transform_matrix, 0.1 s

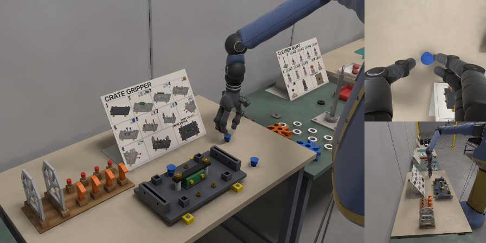R 532 -587 67, 2 1 -100, 49 87 2, 40, tips 0 -32 176, 15 31 178, -15 30 178. Base. Camera 272 826 919, 27 -82 -50, -95 -32 1
matrix: -0.872 0.488 0.017 0.532 0.489 0.872 0.011 -0.587 -0.009 0.018 -1.000 0.067; gripper: 0.040; thumb: 0.000 -0.032 0.176; index: 0.015 0.031 0.178; middle: -0.015 0.030 0.178
base: 0.000 0.000 0.000

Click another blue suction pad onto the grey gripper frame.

matrix: -0.872 0.488 0.016 0.532 0.489 0.872 0.011 -0.586 -0.009 0.018 -1.000 0.057; gripper: 0.039
